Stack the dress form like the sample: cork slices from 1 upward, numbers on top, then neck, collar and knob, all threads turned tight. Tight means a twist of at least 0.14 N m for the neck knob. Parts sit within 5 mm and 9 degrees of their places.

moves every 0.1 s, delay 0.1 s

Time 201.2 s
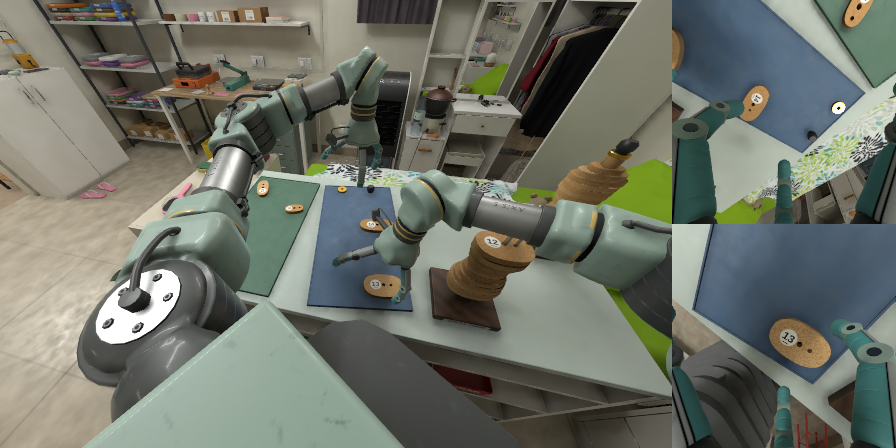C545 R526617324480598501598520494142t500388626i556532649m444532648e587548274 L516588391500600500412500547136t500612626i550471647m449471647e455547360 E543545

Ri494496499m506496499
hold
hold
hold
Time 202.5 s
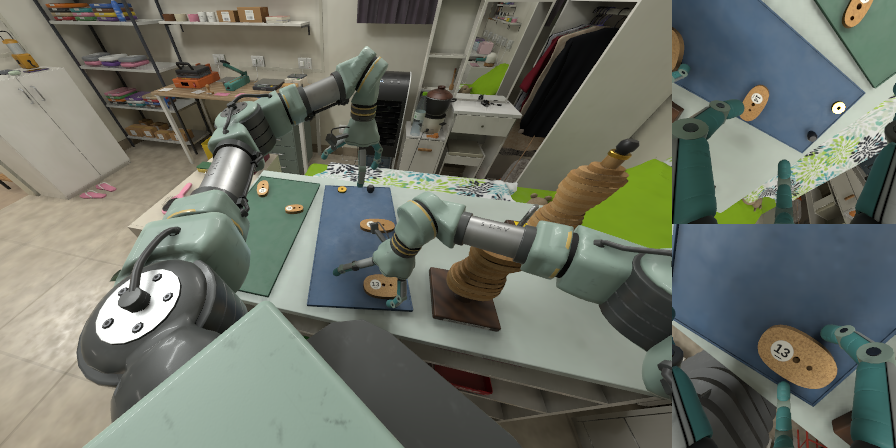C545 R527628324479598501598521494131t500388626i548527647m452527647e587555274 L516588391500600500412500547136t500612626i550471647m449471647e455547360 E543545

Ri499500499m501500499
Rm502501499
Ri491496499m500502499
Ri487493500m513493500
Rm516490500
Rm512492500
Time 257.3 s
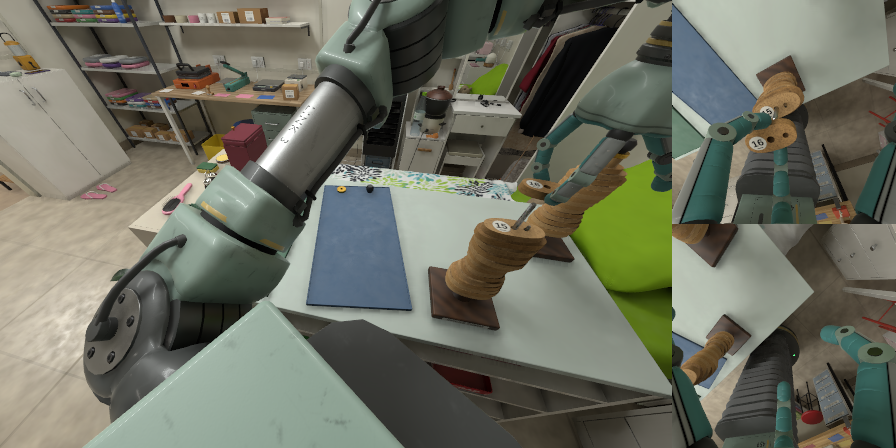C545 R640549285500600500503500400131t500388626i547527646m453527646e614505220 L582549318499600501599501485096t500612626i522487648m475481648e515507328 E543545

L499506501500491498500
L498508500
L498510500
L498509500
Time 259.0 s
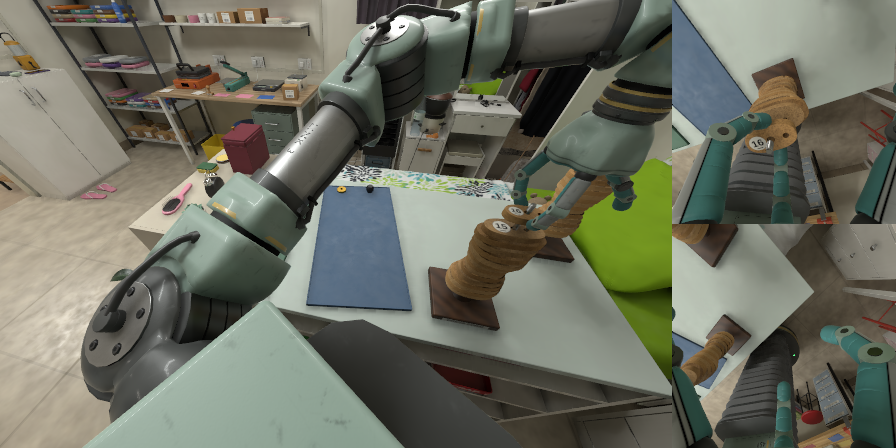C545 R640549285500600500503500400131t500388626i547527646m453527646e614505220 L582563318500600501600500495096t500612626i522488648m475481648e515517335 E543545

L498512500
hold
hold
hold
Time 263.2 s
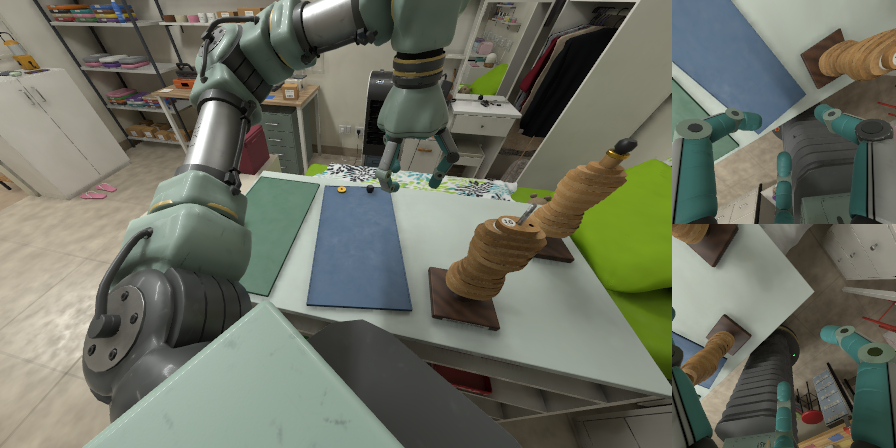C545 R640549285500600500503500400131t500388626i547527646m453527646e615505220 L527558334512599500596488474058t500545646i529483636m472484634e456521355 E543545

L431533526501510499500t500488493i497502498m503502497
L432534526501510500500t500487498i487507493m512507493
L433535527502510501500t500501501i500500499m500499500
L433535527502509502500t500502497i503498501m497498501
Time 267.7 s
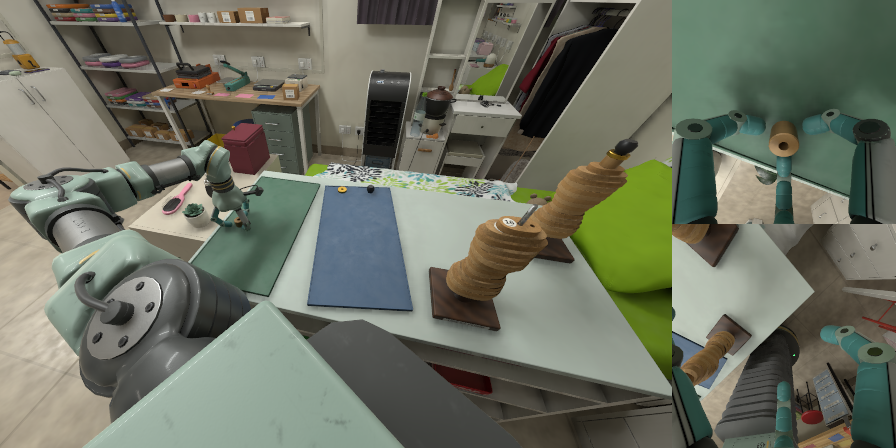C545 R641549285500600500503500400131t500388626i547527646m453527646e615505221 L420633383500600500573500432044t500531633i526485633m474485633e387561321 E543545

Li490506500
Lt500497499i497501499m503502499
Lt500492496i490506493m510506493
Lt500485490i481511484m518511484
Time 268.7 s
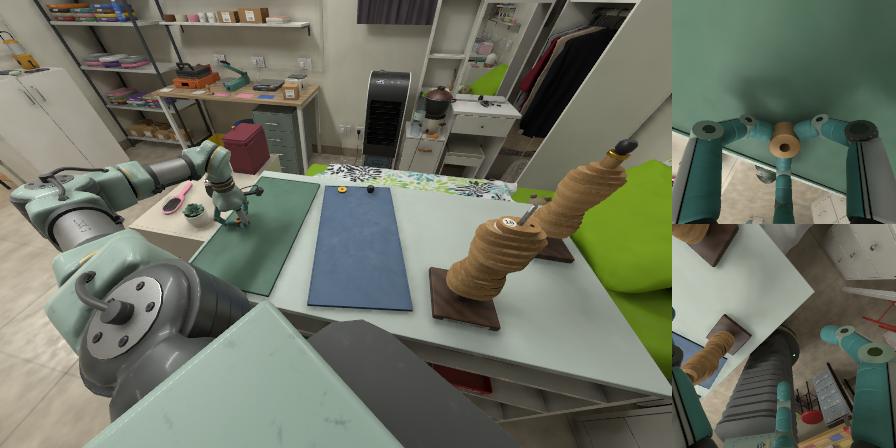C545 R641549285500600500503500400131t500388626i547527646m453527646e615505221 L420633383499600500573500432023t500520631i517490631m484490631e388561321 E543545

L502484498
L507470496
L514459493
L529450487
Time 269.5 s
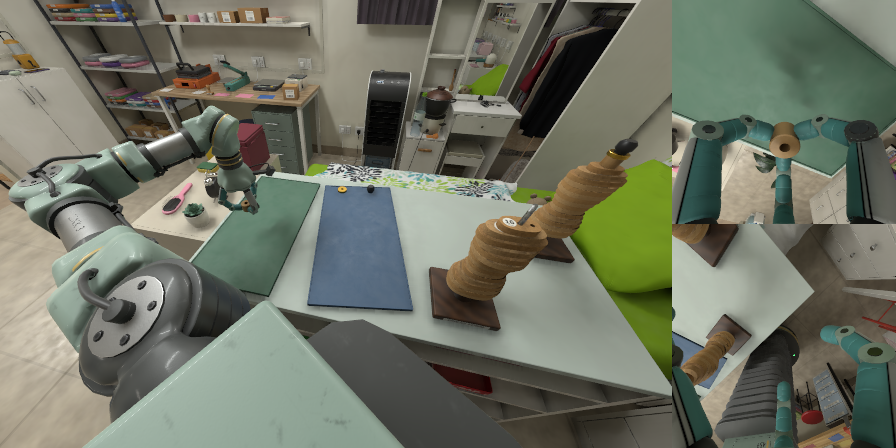C545 R641549285500600500503500400131t500388626i547527646m453527646e615505221 L437609376500600500571501430023t500520631i517490631m484490631e389558324 E543545

L566465471499506500500
L567467470499506500500
L568467470499506499500
L569468470500507499500
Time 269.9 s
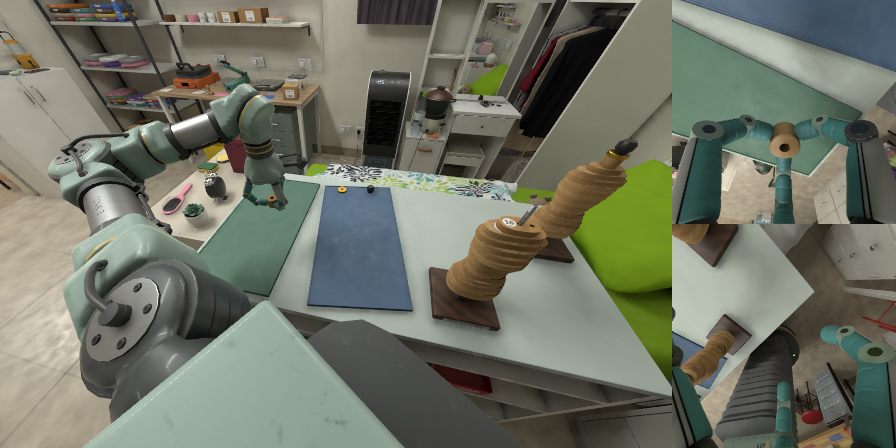C545 R641549285500600500503500400131t500388626i547527646m453527646e615505221 L460597366499600500566501425023t500520631i517490631m484490631e397554334 E543545

L568468471500507499500
L568468471500507500500
L568468471499506500500e563469533
L568468470499506500500e567469529
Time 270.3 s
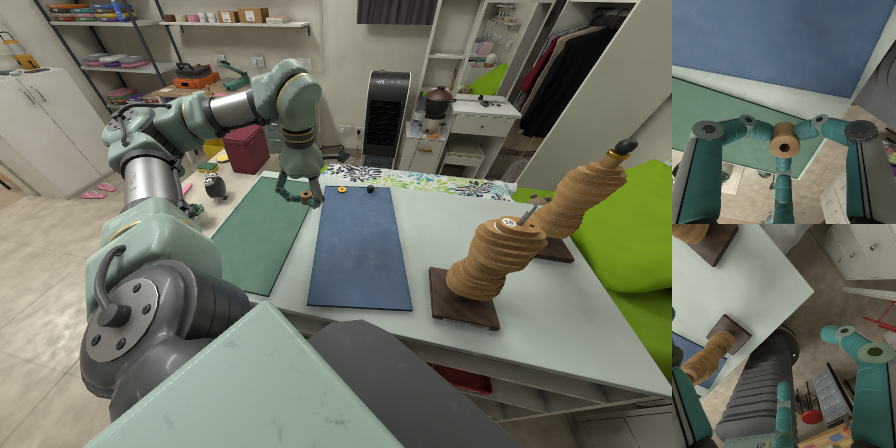C545 R640549285500600500503500400131t500388626i547527646m453527646e615505220 L485586356499600500559501420023t500520631i517490631m484490631e414545347 E543545

L568467470500506499500
L568467470500506499500
L568468471500506499500
L568468471500507500500
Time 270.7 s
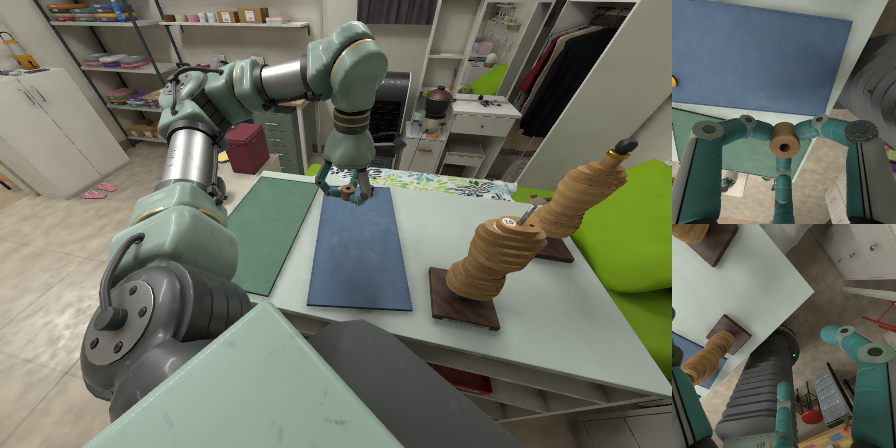C545 R640549285500600500503500400131t500388626i547527646m453527646e615505220 L509575346499600500553501415023t500520631i517490631m484490631e439534356 E543545

L568468471500507500500
L568468471500507499500
L568469471500506499500
L568469471500506499500
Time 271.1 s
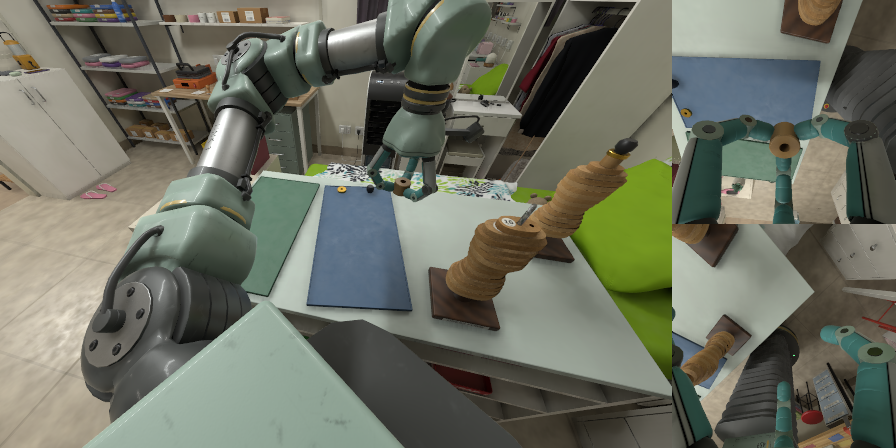C545 R640549285500600500503500400131t500388626i547527646m453527646e615505220 L533564336499600500546501411023t500520631i517490631m484490631e466524356 E543545

L568470471500506499500
L568472471500506499500
L567476471500505499500
L561483474e561488464
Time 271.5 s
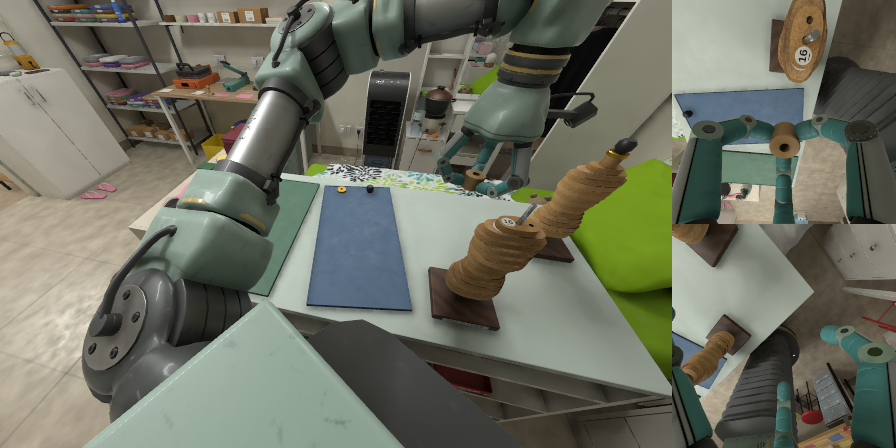C545 R640549285500600500503500400131t500388626i547527646m453527646e614505220 L558554326499600500539500408023t500520631i517490631m484490631e490514348 E543545

L552490478500502499500e553495467
L537497485
L523501490
L510502495
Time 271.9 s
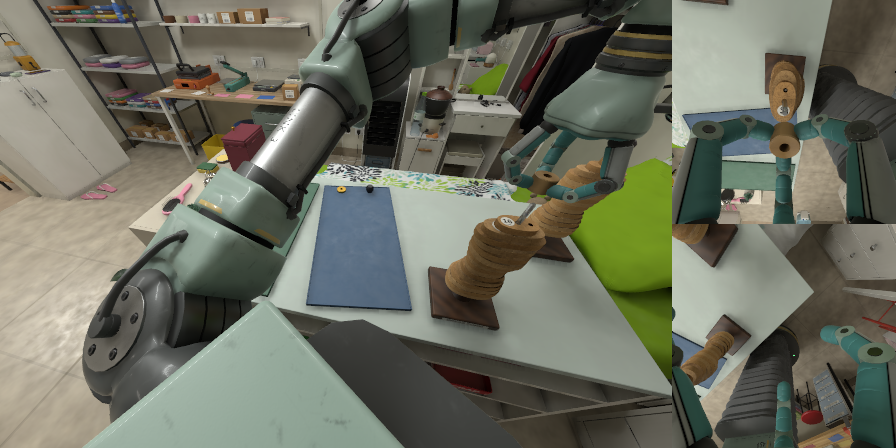C545 R640549285499600500503500400131t500388626i547527646m453527646e614505220 L576551318499600500537500407023t500520631i517490631m484490631e509510336 E543545

hold
L499499500
hold
hold
hold
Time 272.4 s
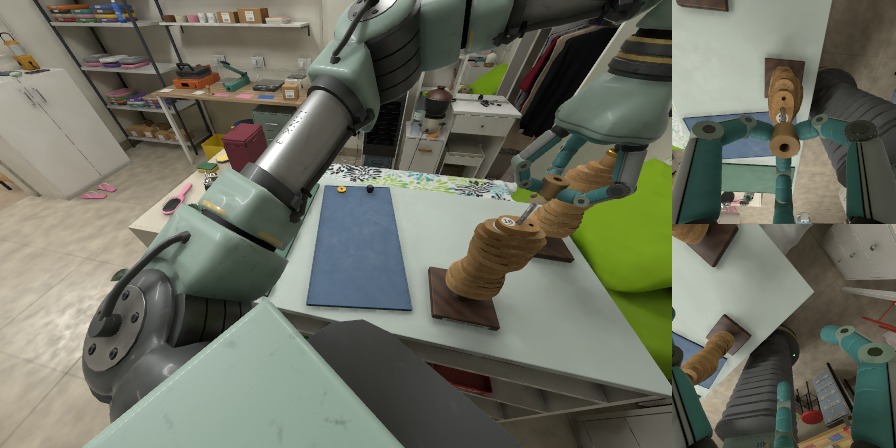C545 R640549285500600500503500400131t500388626i547527646m453527646e614505220 L578551318500600500537500407023t500520631i517490631m484490631e512511334 E543545

hold
L497499500
L496500501
hold
hold
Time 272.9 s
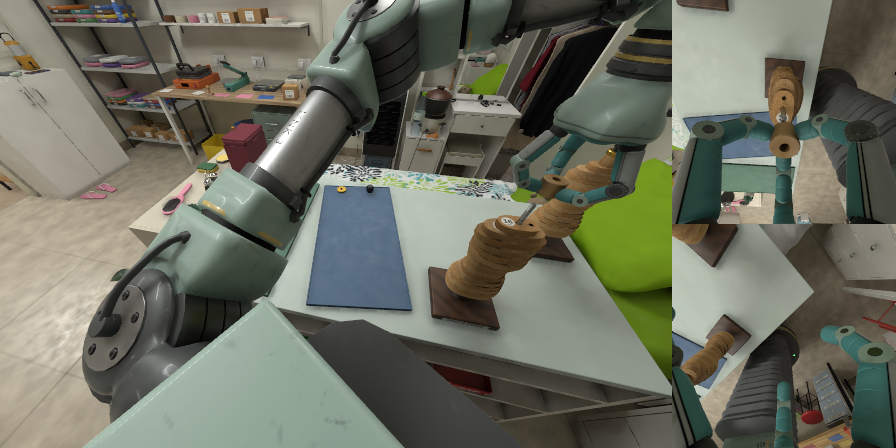C545 R640549285500600500503500400131t500388626i547527646m453527646e614505220 L578552318500600500537500407023t500520631i517490631m484490631e511511334 E543545

hold
L498502500
L498506500500500499500
L498509500
L499511500
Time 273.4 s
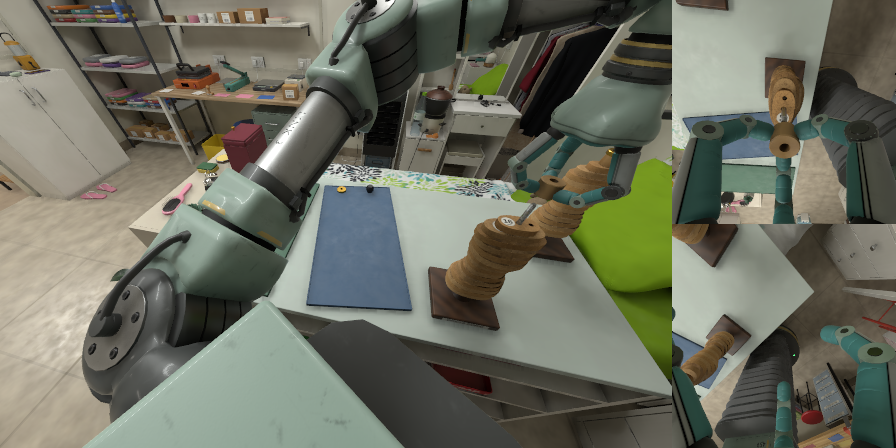C545 R640549285500600500503500400131t500388626i547527646m453527646e614505220 L577553318500600500537500407023t500520631i517490631m484490631e511512335 E543545

L499510500
L499509499
L498507499
L498506499
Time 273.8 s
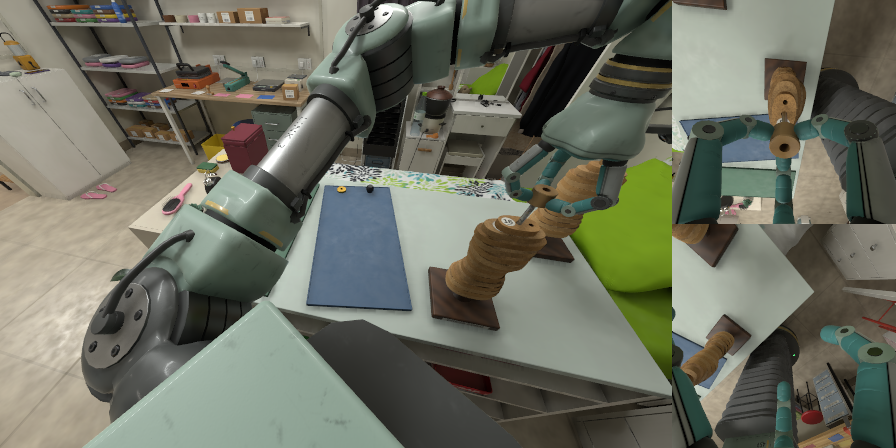C545 R640549285500600500503500400131t500388626i547527646m453527646e614505220 L578557318501600500537500407023t500520631i517490631m484490631e511514337 E543545

hold
L498501500i476513480m523512480
hold
hold
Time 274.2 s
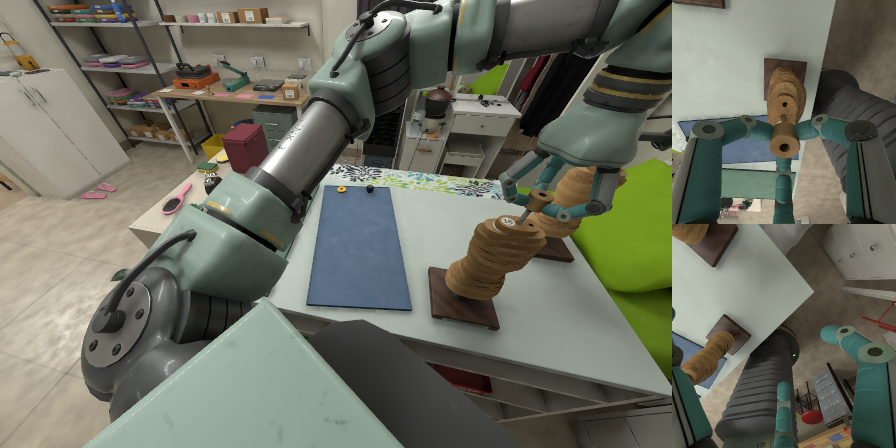C545 R640549285500600500503500400131t500388626i547527646m453527646e614505220 L577559318501600500537500407023t500520631i517490631m484490631e511516337 E543545

L498505500
L498511499
L499518499
L499521500
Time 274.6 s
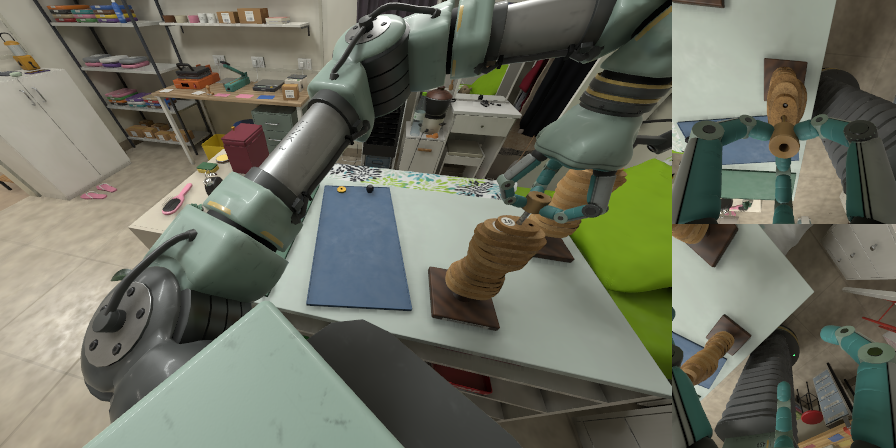C545 R640549285500600500503500400131t500388626i547527646m453527646e614505220 L577560318501600500537500407023t500520631i517489631m484490631e511517338 E543545

L499518500
L498513500
L498506499
hold
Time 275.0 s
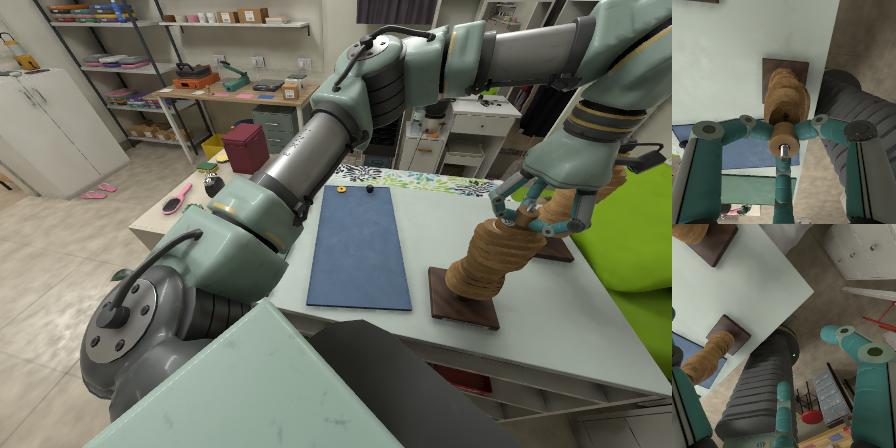C545 R640549285499600500503500400131t500388626i547527646m453527646e614505220 L578567318501600500537500407023t500520631i517489631m484490631e511521340 E543545

Lt500484489i477512481m523512481
hold
hold
Lt500491495i487507492m513507492
Lt500501500i499500500m501500500
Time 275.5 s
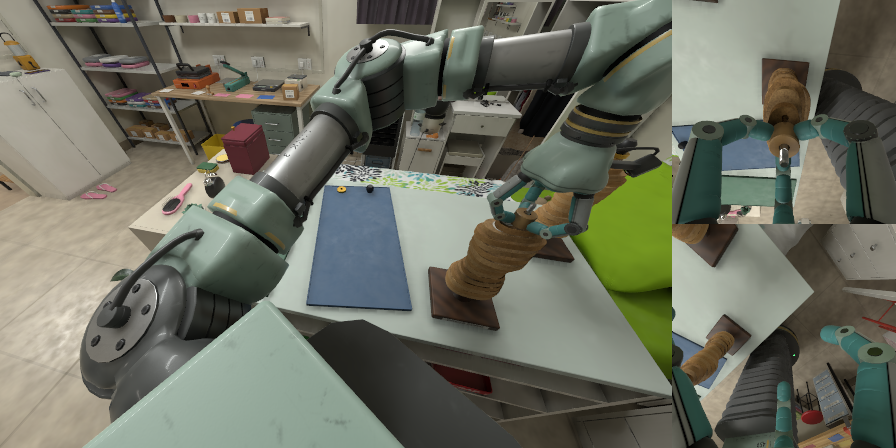C545 R640549285500600500503500400131t500388626i547527646m453527646e614505220 L578568318501600500537500407023t500520631i517489631m484490631e511522340 E543545

Lt500502500i501499500m499499500
Lt500503500i503499500m498499500
Lt500503500i504498500m496498500
Lt500508501i508496500m492496500
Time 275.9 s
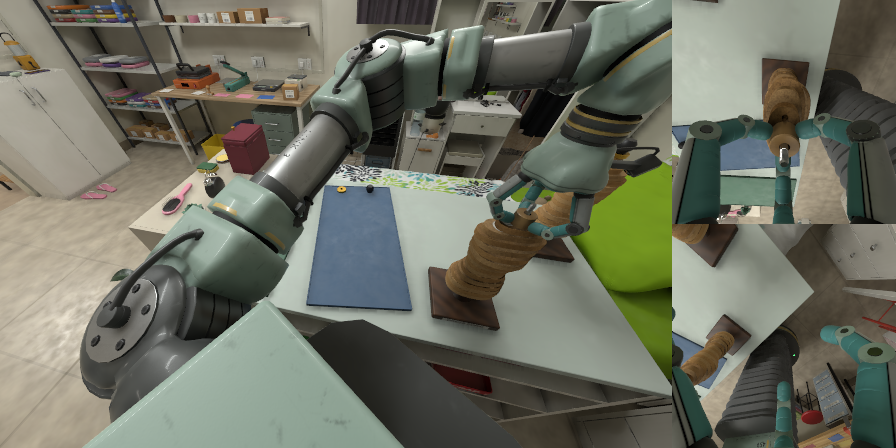C545 R640549285500600500503500400131t500388626i547527646m453527646e614505220 L578568318501600500537500407027t500523631i519488632m482489632e511522340 E543545

Li507497501
L498499500m494497501
Lm497499501
Lt500501500
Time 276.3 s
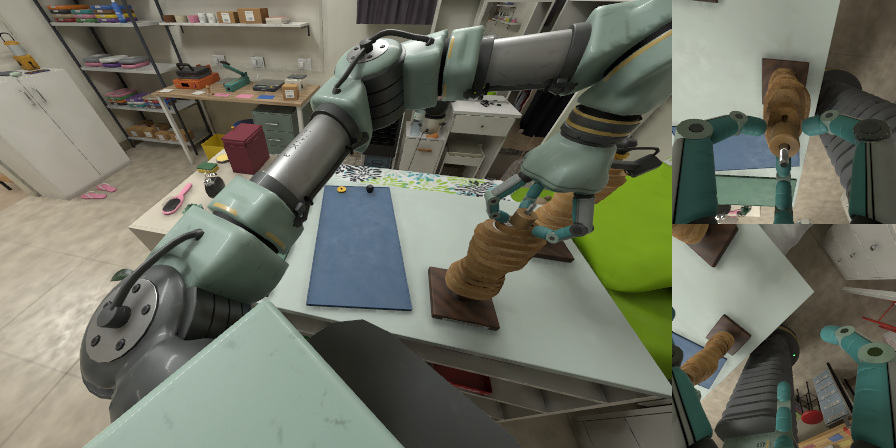C545 R640549285500600500503500400131t500388626i547527646m453527646e614505220 L577568318501600500537500407043t500530632i525485632m475485632e511522340 E543545

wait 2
L499493500
L498485500
L498470500
L496459501500497500500e501476487
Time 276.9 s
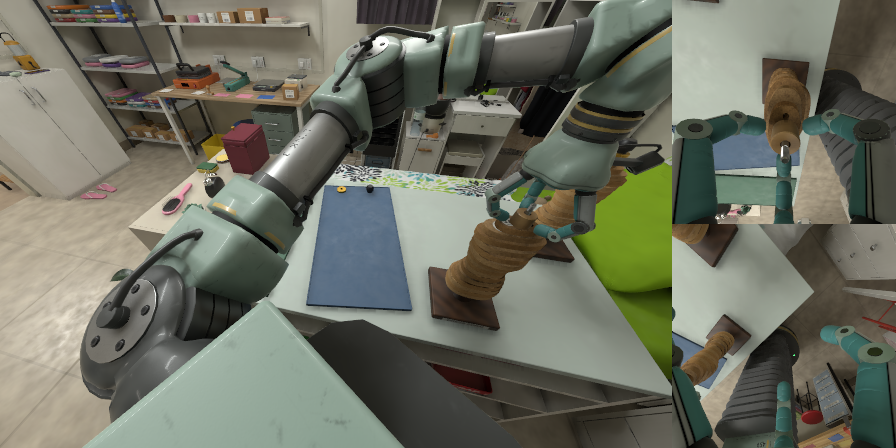C545 R640549285500600500503500400131t500388626i547527646m453527646e614505220 L577566318501600500537500407044t500531632i526485632m474485633e511521340 E543545

L496450503500484502500e503470481
L494449506500470504500e504469478
L491451510500460504500
L485457514500457504500
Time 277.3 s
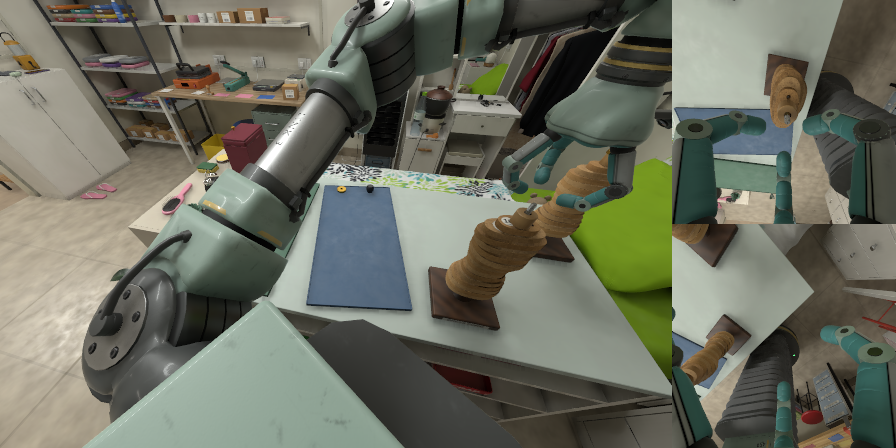C545 R640548285500600500503500400131t500388626i547527646m453527646e614505220 L577551319499600500552500414044t500531632i526485632m474485633e511511334 E543545

L477465518501456502500
L470472521502456501500
L464478525502456499500
L462482527502457498500
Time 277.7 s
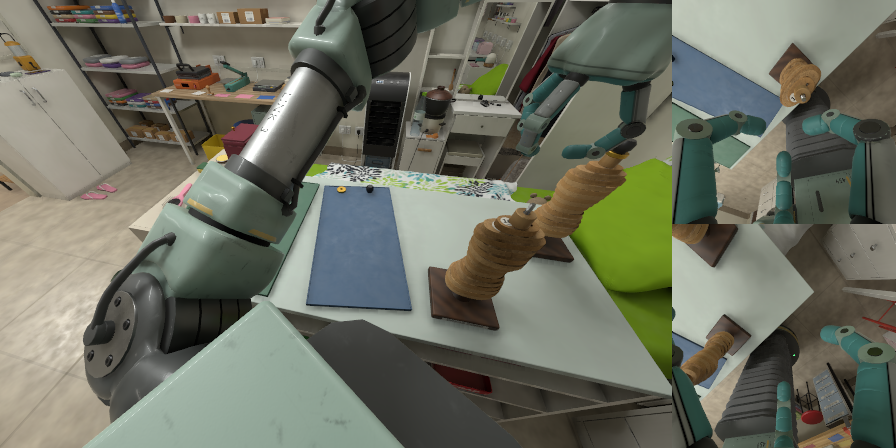C545 R640549285499600500503500400131t500388626i547527646m453527646e614505220 L570538325496600499588503453044t500531632i526485632m474485633e506502332 E543545

L462482527502464497500
L466480524502474498500
L472483517501485499500
L480489510
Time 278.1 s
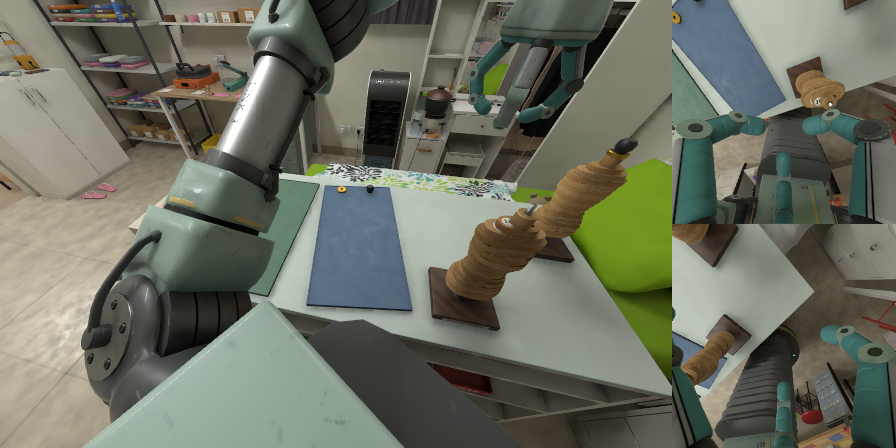C545 R640549285500600500503500400131t500388626i547527646m453527646e615505220 L558531335499600500600501497044t500531632i526485632m474485633e493500337 E543545

L488496504
hold
hold
L499499499
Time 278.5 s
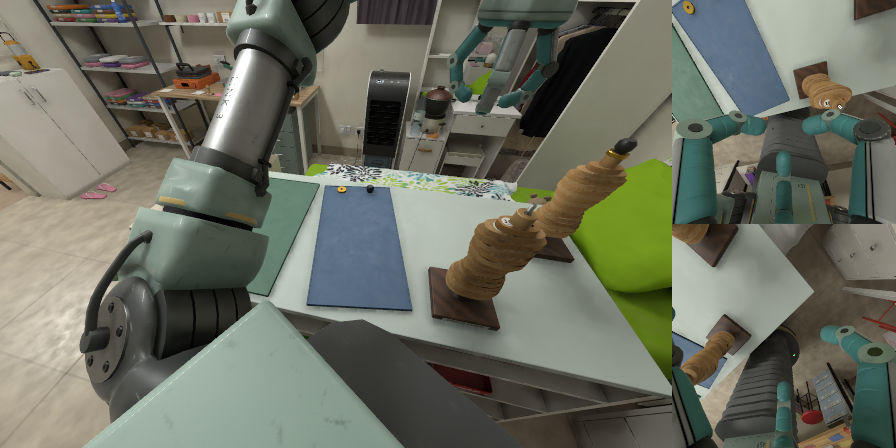C545 R640549285500600500503500400131t500388626i547527646m453527646e615505220 L553528338499600500600501504044t500531632i526485632m474485633e489498338 E543545

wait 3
L499499499
hold
hold
L499499499 B500500497
B499501486
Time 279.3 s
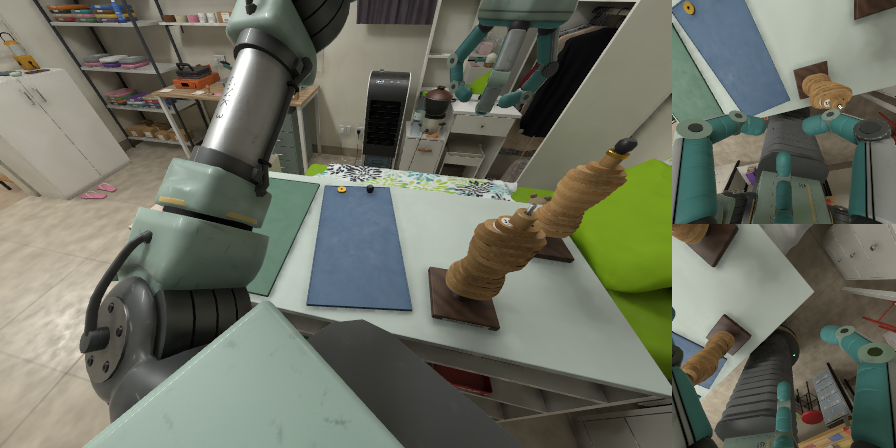C545 R640549285500600500503500400131t500388626i547527646m453527646e614505220 L553528338499600500600501503044t500531632i526485632m474485633e489498338 E543545

B497503471
B496504457
B495505445
B495506435
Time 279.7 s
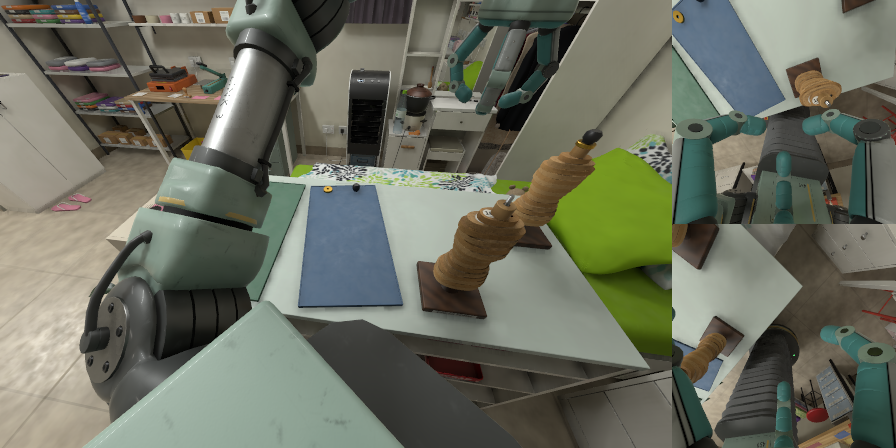C545 R640549285500600500503500400131t500388626i547527646m453527646e615505222 L553528338499600500600501503044t500531632i526485632m474485633e487498337 E543545

B494507427
B494507424
B493507424
B494506428
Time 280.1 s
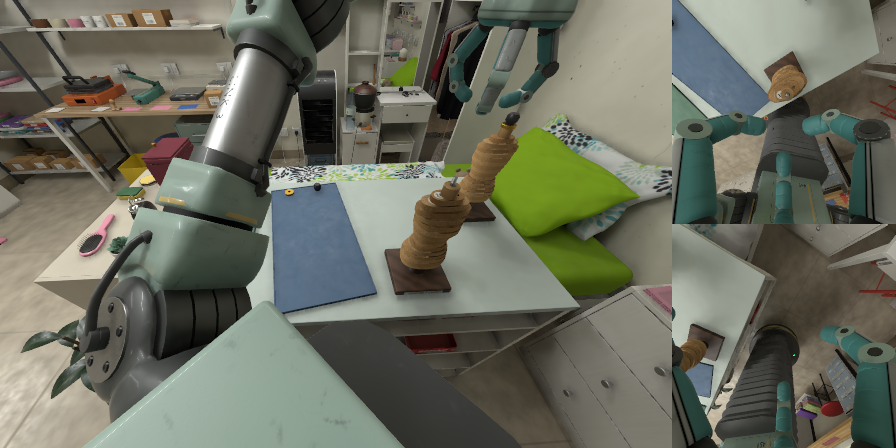C545 R640549285500600500503500400131t500388626i547527646m453527646e615505223 L553528338499600500600501503044t500531632i526485632m474485633e486498338 E543545

B494506434
B495505444
B496504456
B498502470
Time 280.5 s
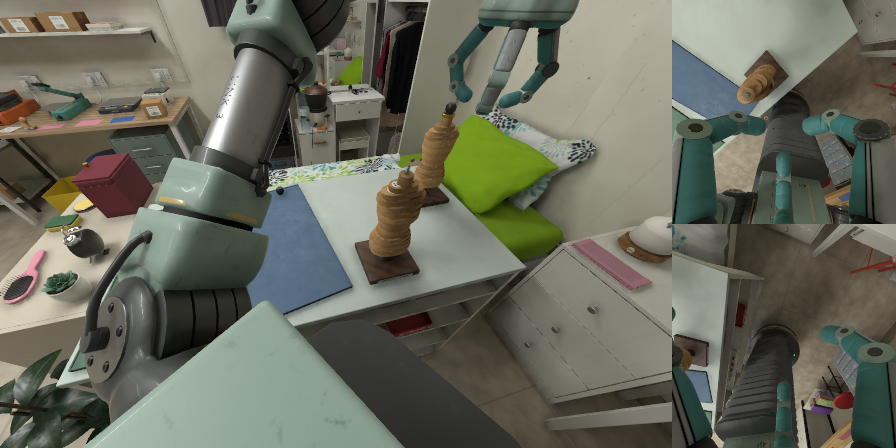C545 R640549285499600500503500400131t500388626i547527646m453527646e615505222 L553528338499600500600501503044t500531632i526485632m474485633e487498338 E543545

B499501485
hold
hold
hold
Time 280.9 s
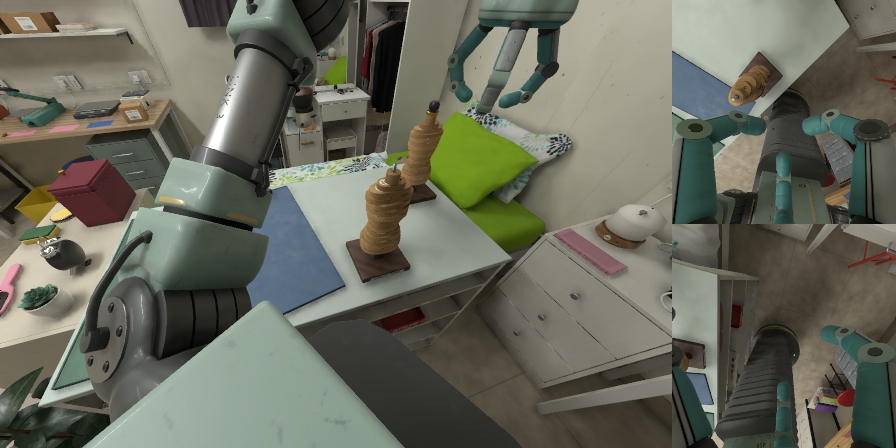C545 R640549285499600500503500400131t500388626i547527646m453527646e614505220 L553528338499600500600501503044t500531632i526485632m474485633e489498338 E543545

hold
hold
hold
hold
L493501502
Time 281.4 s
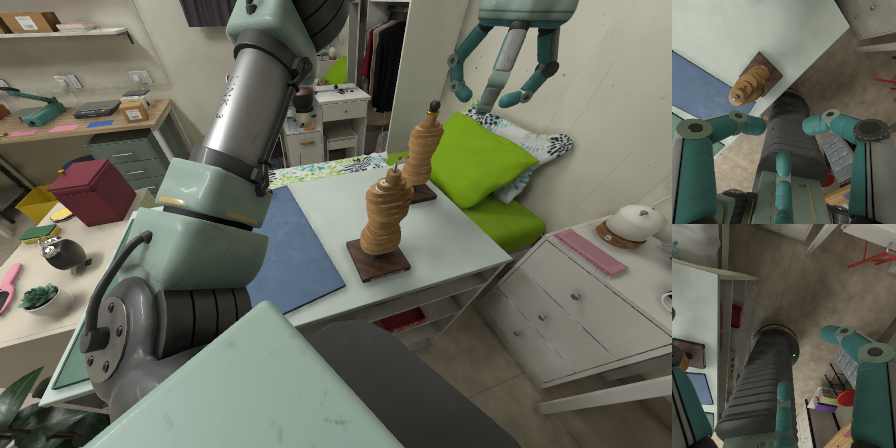C545 R640549285500600500503500400131t500388626i547527646m453527646e614505220 L553528338499600500600501503044t500531632i526485632m474485633e489498338 E543545

L486504505
L473510511500499500500
L460515517500497499500
L446522524500494499500
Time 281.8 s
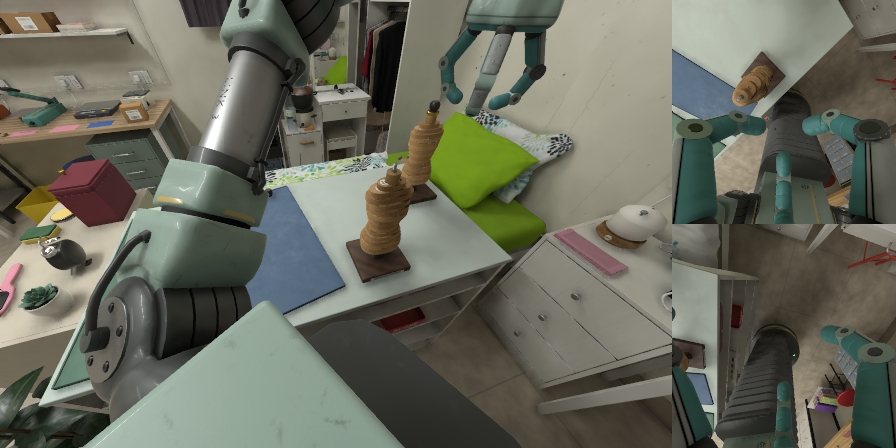C545 R640549285499600500503500400131t500388626i547527646m453527646e614505220 L549530340499600500600501503044t500531632i526485632m474485633e484499340 E543545

L437527529501491499500
L433531532501489499500
L432533532501487499500
L433534532500486499500e436537513
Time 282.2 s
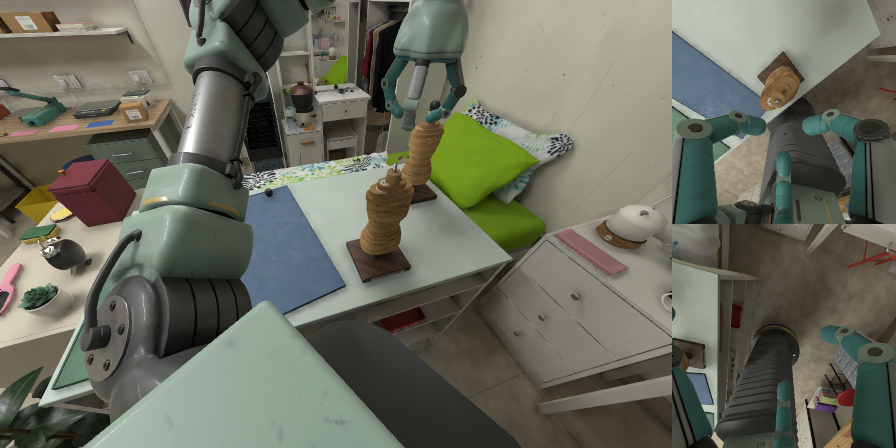C545 R640549285500600500503500400131t500388626i547527646m453527646e615505220 L529539349501600501599499513044t500531632i526485632m474485633e464508349 E543545

L434535532500485499500e438538508
L435535532500485499500
L435536531501486499500
L435537531500486500500
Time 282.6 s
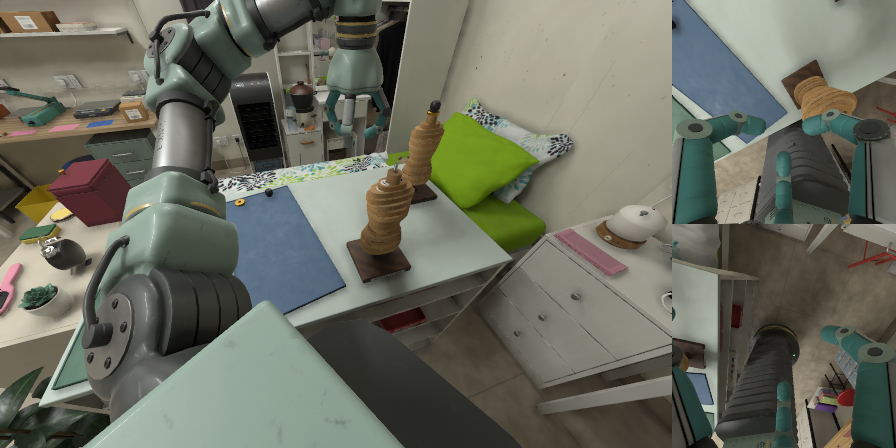C545 R640549285500600500503500400131t500388626i547527646m453527646e615505220 L506552362502600501595497531044t500531632i526485632m474485633e440521353 E543545

L435538531500486500500
L436538531500485500500
L437539530500485500500
L437539530500486500500
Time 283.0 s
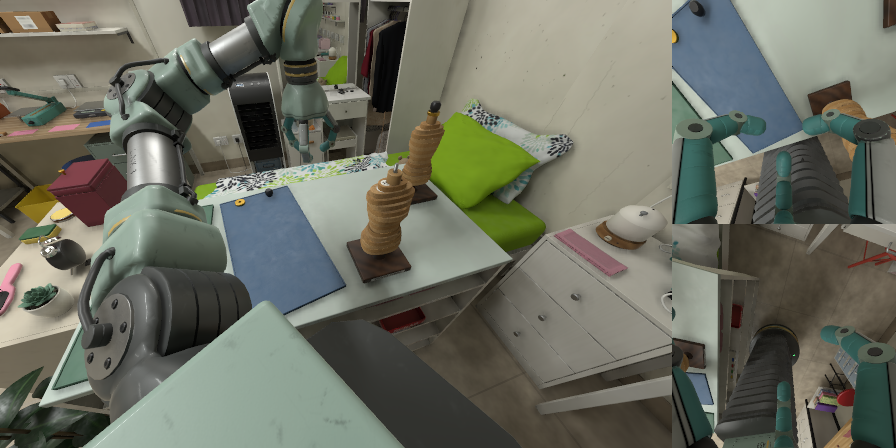C545 R640549285500600500503500400131t500388626i547527646m453527646e615505220 L483566373503600501588497547044t500531632i526485632m474485633e420534349 E543545

L437540530500486501500
L437540530500486501500
L438541530500485501500
L438541530500485501500
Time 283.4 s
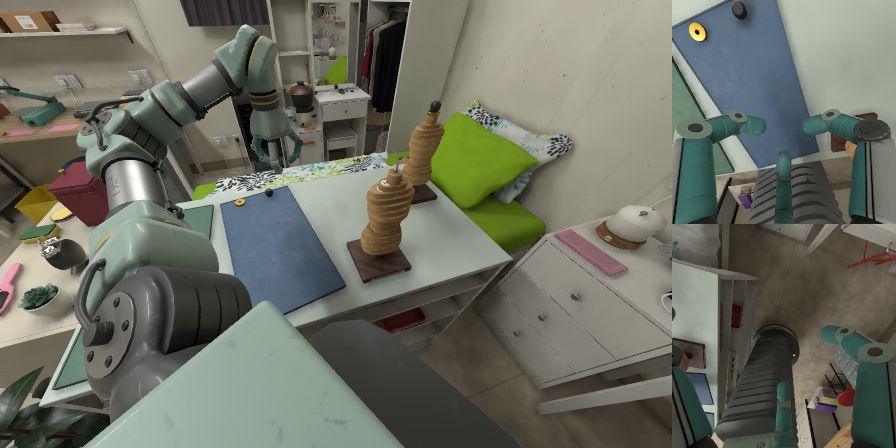C545 R640549285500600500503500400131t500388626i547527646m453527646e615505220 L460581385503600501579497562044t500531632i526485632m474485633e407546342 E543545

L438541530500486501500
L439542530500486501500
L440543530500487501500
L441545529500488502500
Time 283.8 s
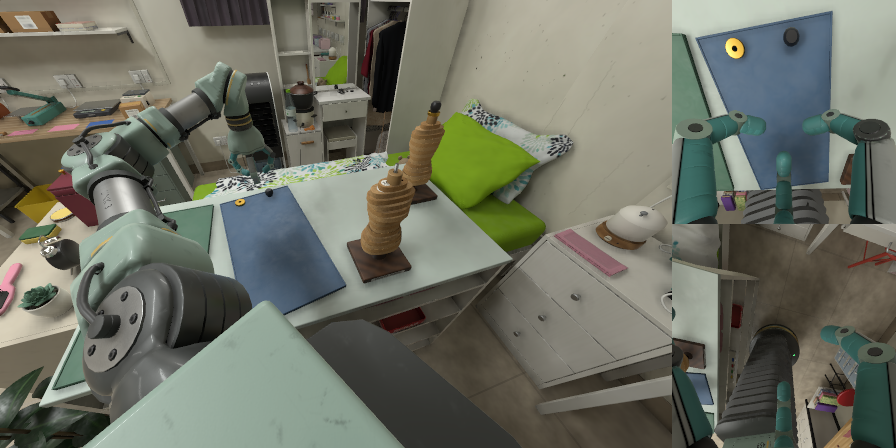C545 R640549285500600500503500400131t500388626i547527646m453527646e615505220 L438597396502600500566498575044t500531632i526485632m474485633e401552337 E543545

L444545528500490502500
L452544524
L463540519501497500500
L477531512501499500500
